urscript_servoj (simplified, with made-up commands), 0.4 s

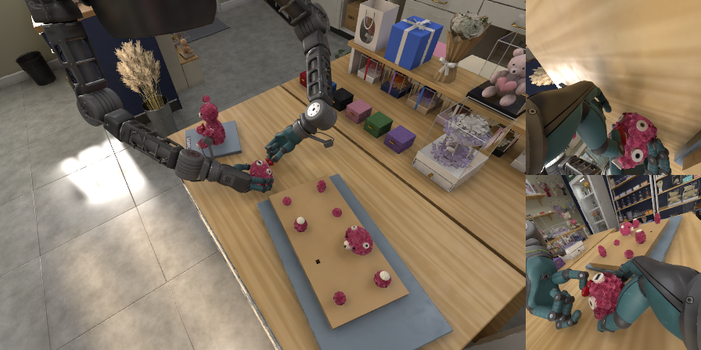R joints 17 4 -56 73 70 -32 3, 364 212 38, -44 68 -58, 84 55 1, 75, tips 15 2 124, 24 91 125, 6 93 125, -10 43 55. L joints -24 41 -2 104 89 -76 149, 323 245 46, 49 -81 -33, 75 19 63, 23, tips 16 -21 106, 17 -73 107, 6 -43 74, -10 -40 66. Torso joints 438. Base. Camera 929 211 729, -63 1 -78, 13 99 -9
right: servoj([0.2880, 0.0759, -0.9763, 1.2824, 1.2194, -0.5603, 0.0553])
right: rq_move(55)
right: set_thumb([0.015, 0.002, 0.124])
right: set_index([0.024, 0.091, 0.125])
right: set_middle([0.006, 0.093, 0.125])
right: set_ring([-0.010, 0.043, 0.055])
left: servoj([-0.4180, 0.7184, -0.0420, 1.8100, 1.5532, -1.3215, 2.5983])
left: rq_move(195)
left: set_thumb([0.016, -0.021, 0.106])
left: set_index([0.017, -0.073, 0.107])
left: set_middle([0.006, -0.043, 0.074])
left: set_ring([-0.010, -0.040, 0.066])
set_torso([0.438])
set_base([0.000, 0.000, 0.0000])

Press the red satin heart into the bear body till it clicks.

right: servoj([0.2834, 0.0745, -0.9756, 1.2708, 1.2456, -0.5563, 0.0209])
right: rq_move(95)
right: set_thumb([0.020, 0.059, 0.109])
right: set_index([0.022, 0.062, 0.123])
right: set_middle([0.006, 0.065, 0.120])
right: set_ring([-0.010, 0.043, 0.056])
left: servoj([-0.4407, 0.7481, -0.0106, 1.8208, 1.5803, -1.3472, 2.5931])
left: rq_move(182)
left: set_thumb([0.019, -0.016, 0.109])
